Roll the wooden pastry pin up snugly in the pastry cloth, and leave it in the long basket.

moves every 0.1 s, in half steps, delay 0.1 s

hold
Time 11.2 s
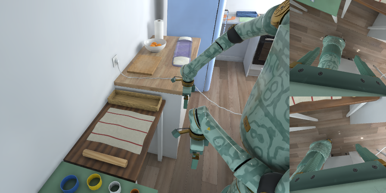C537 R559681472500600500521500598110e613578476 L548670368501600500522500598110e581617304

Le490498495
Le475496488
Le465494483
L501500499
hold
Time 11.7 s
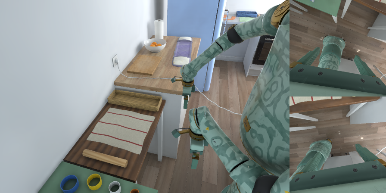C537 R559681472500600500521500598110e613578476 L548670368501600500522500598110e576617302

R501498499
hold
hold
hold
B501499500
B504497499
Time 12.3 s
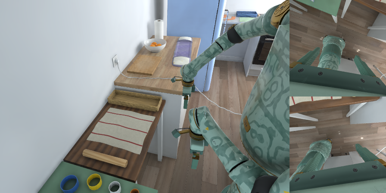C537 R559681472500600500521500598110e613578476 L548670368501600500522500598110e576616301

B507494498
B510491497
B514488497
B518486496
B520483495
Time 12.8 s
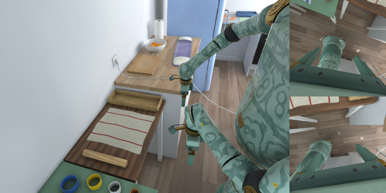C537 R556681477500600500522500597110e611578480 L544670374501600500523500597110e572617306

B522481494
B525478493
B528477493
B530475493
B531473492
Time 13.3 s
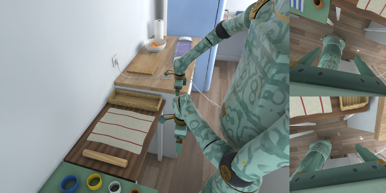C537 R549681492500600500525500597110e604578493 L535670389501600500525500597110e561616320

B532472492
B533472492
B534471491
B535471491
B534471491
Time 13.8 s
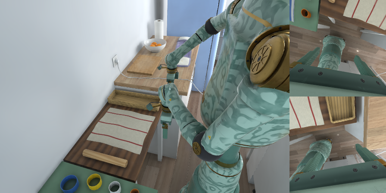C537 R540681512500600500528500596110e595578512 L522670410501600500528500596110e547616339

B534471492
B533472492
B532473492
B530474492
B529475493
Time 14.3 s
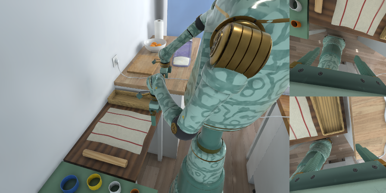C537 R531681533500600500530500595110e586578530 L511670431501600500531500595110e533616360

B526478493
B524480494
B521482494
B519484495
B516487496
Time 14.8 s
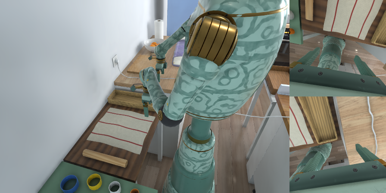C537 R525681548500600500533500595110e580578545 L502670447501600499533500594110e523616376

B512490497
B509492498
B505495499
hold
hold
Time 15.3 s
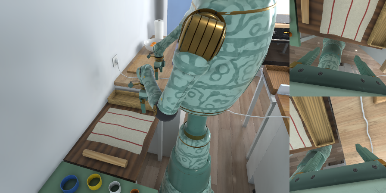C537 R523681555500600499533500594110e578578552 L499670453501600499534500594110e518616383

hold
hold
hold
R500498500 L497498500
R497490495 L488492495502500501500
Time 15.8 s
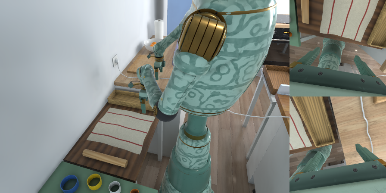C537 R523681554500600500533500594110e578578552 L499670453501600500534500594110e519616383

R492478488500500503500 L473484488502500504500
R483458477502500504500 L449474477502500507500
R473442470503500505493 L428464470504500508496
R467432464504500508500 L416456466502498510500
R466426460503500508495 L410452463504498511497
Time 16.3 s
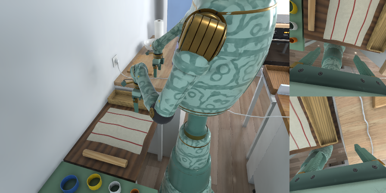C537 R519671549497600501533500594103e579575554 L487664448496600502534500594106e515616380

R465422457504500508500 L408452463504500511500
R465422457502500507494 L409452462504500511500
R465422457501500508500 L409452462502498513500e452480473
R466422460502500510495 L409452462502498513495
R466424460504500508500 L409452465504500511500
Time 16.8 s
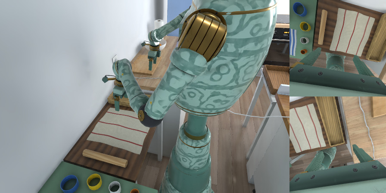C537 R510651538489599504534500594087e580569556 L463651438486599505532500595098e504612373

R465424457502500507495 L409452465504500511497
R465422457502500507500 L410452463504500511500
R465422457504500508494 L409452462502498513500
R465422457504500508500 L409452462502498513500
R465422457502500510495 L410452463504500511495
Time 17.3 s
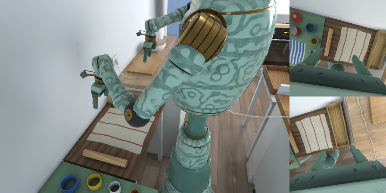C537 R501632529482598507534500594076e575566557 L442640430477597508532500595095e493606367

R464422459502500510500 L409450465505500512500
R466424460502500507494 L410452463504498511500
R467428462502500507500 L415454464504498511500
R472436465502500507495 L421456467504500511495
R481452473 L440466475502500510500
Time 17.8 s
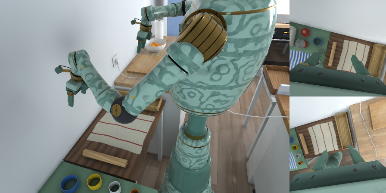C537 R492612518475596509534500594065e564563556 L418627420467594511531500595090e483597363

R487468484502500504500 L462478483
R495486493 L482488493
R500496497
hold
hold
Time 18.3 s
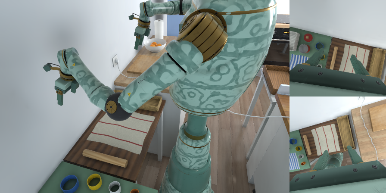C537 R489605514472595510534500594060e559561556 L408622416463592512531500595085e479593363

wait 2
L502502501
R502506501 L502506501
R500512500e499506502 L502512501e501514498
R500520500e497512503 L501520498e501524498
R500526500e499522502 L501526498e500532500
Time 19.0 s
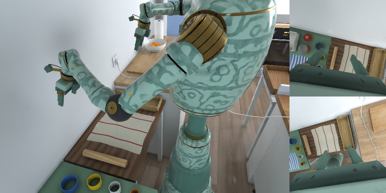C537 R489607514472595510534500594060e559562556 L409624417463592512531500595085e479594363

R500532500e499528502 L500530500e500536500
R501538498e499536502 L500538500e500542500
R503544500e499542502 L500544500e503546500
R502550501e500544500 L500550500e503548500
R500556500e500548500 L501556498e504550498
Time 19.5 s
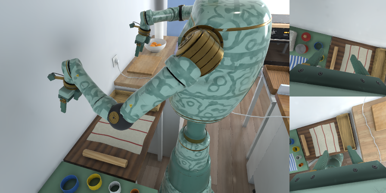C537 R489617514472595510534500594060e559570556 L408635417463592512531500595085e479604363

R500552500e500546500 L501554498e504550498
R501544498e499542502 L501546498e501546498
R500540500e499540502 L500540500e500544500
R500540500e499540502 L500540500e500544500
R502542501e499542502 L500542500e500546500
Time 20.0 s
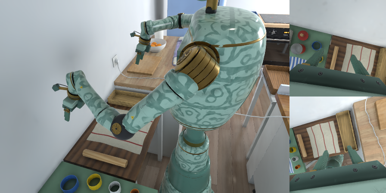C537 R489630514472595510534500594060e559582556 L408648416463592512531500595085e480616363

R503544500e499544502 L500544500e500548500
R501546498e497546500 L500544500e500548500
R501546498e497544500 L502546501e501548498
R501542498e497542500 L501544498e500546497
R500544500e499542502 L501544498e500546497
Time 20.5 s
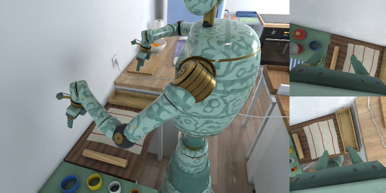C537 R489642514472595510534500594060e558593557 L409660417463592512531500595085e480628363

R500542500e496542502 L500542500e500546500
R500542500e496542502 L500542500e500546500
R500540500e496540502 L500540500e498546499
R500544500498500499500e497544503 L501542498e498546499
R501542498e497544503 L501542498e498546499
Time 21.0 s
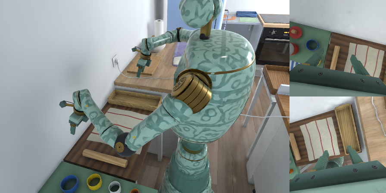C537 R489653514472595510534500594060e558604557 L408671416463592512531500595085e479640363

R501542498e497542503 L500542500e498546499
R501544498e497542503 L500544500e498546499
R500544500e497542503 L502544501e498546499
R500540500e497542503 L503542500e498546499
R500538500e497540503 L500538500e497546500
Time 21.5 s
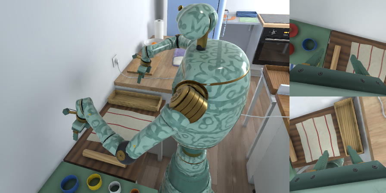C537 R489665514473596509534500594060e557615558 L409683417463592512531500595085e479653362

R503540500e496542505 L500540500e496546499
R503544500e496544505 L500544500e497548497
R500544500e495544503 L501546498e497550497
R500544500e495544503 L501544498e497550497
R500546500e495544503 L500544500e496550499
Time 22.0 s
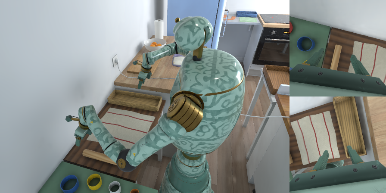C537 R489676514472596509534500594060e556626559 L409694416463592512531500595085e478665362

R500544500e495544503 L500542500e496548499
R500542500e495544503 L500542500e496548499
R501542498e495542503 L501542498e497548497
R501540498e493542505 L501542498e495548496
R500542500e493542505 L500542500e494548498
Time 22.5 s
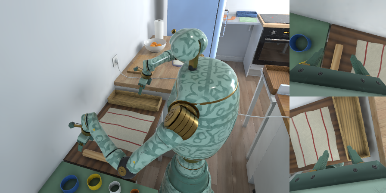C537 R489688514473596509534500594060e555638560 L409705416463592512531500595085e477678362

R502544501e495544506 L500542500e494548498
R502544501e495544506 L500542500e494548498
R501538498e493542505 L501538498e494548498
R501532498e492538506 L500532500e491546498
R500524500e492530506 L500526500e491538498
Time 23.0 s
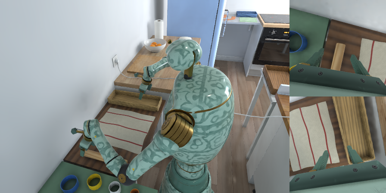C537 R489699514473596509534500594060e554649561 L409716416463592512531500595085e475691361

R500518500e495522503 L502518501e494526498
R501510498e496512502 L503510500e497512497
R503504500502500501500
R503502500 L501500498
hold
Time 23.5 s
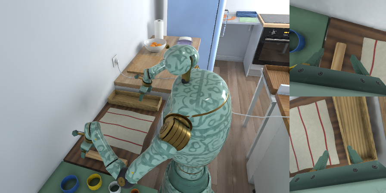C537 R489702514472595510534500594060e553654562 L409719416463592512531500595085e474697360

hold
hold
L518502497502500501500
L539506491
L565510485
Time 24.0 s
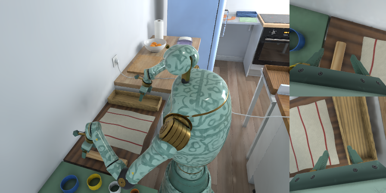C537 R489702514472595510534500594060e553654562 L411720416463592512531500595085e474697360

L582512483500502500500
L584520485
L571530487500502500497
R500500500 L545550491
L520562496500500500497
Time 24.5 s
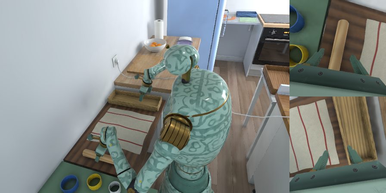C537 R489702514472595510534500594060e553654562 L430725412462592513532500595082e485703350

L504552498
L502532501
L502514501
hold
hold
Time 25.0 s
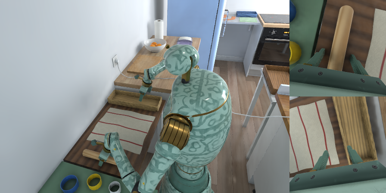C537 R489702514472595510534500594060e553654562 L431735412462592513532500595080e491705348

L500500500500500500460
L501500498500500500460
L501500498500500500460
L500500500500500500460
L500498500500500500490
L500498500500500500490
L500498500500500500490
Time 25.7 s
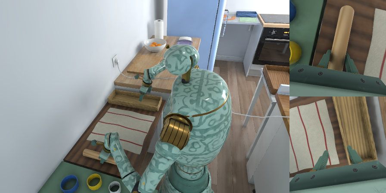C537 R489702514472595510534500594060e553654562 L431735412462592513532500595043e491705348

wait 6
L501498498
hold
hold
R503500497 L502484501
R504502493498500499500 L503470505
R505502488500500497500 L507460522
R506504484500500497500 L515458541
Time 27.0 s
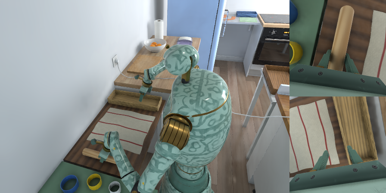C537 R489702514472596510534500594060e552654562 L431732413462592513532500595043e490705348

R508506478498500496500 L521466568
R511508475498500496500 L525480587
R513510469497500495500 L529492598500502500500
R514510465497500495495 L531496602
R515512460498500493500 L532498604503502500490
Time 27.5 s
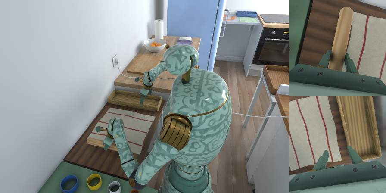C537 R491704508476597509534500594060e548656561 L436725431462592512533501595039e486707366

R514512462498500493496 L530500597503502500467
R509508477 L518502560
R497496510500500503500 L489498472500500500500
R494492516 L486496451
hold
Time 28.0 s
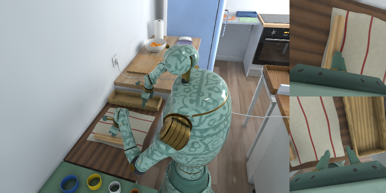C537 R493706502479598507534500594051e543657559 L440725447463592513534500594000e487707380

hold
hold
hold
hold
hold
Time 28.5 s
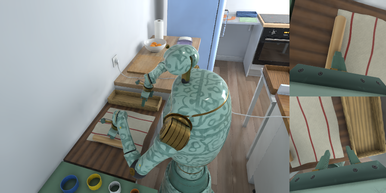C537 R493706503478597508534500594051e544657560 L440725444463592513534500594000e487707377

hold
L501492498500498500540
L500484497500498500540
L500484497500500500540
L500488497500500500540
